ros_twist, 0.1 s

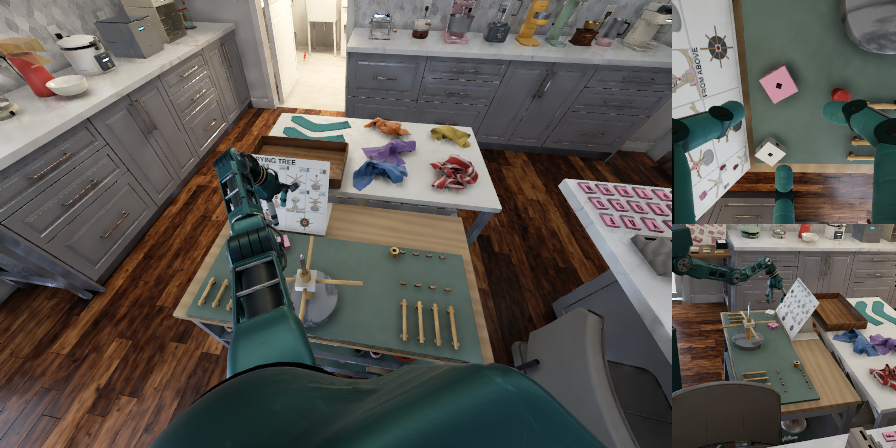R 666 -189 225, 0 0 -100, -29 96 0, 78, tips 0 -48 152, 41 24 152, -41 24 153. Base. Head -35 50. Camera 93 -44 823, 52 -37 -77, -57 -82 0

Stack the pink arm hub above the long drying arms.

twist: {linear: {x: -0.001, y: 0.000, z: -0.094}, angular: {x: 0.00, y: 0.00, z: 0.00}}
gripper: {position: 0.079}
thumb: {thumb_x: 0.000, thumb_y: 0.000, thumb_z: 0.000}
index: {index_x: 0.000, index_y: 0.000, index_z: 0.000}
middle: {middle_x: 0.000, middle_y: 0.000, middle_z: 0.000}
cmd_vel: {linear: {x: 0.000, y: 0.000}, angular: {z: 0.00}}
head: {pan: 0.00, tilt: 0.00}
